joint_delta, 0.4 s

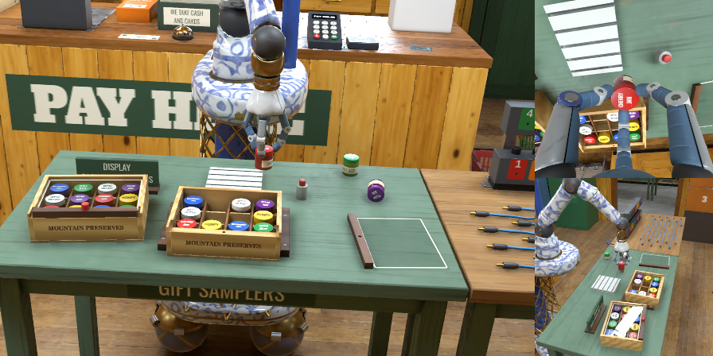R joints 1 34 16 105 -13 43 -30, 503 94 144, -1 0 -100, 60 80 -1, 38, tips 0 -25 146, 24 14 146, -24 14 146. Torso joints 590. Base. Camera 1962 109 760, -90 0 -43, -2 100 4

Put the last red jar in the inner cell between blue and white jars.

R456586403320573574766485t500503499i495498498m505498498 B500500500
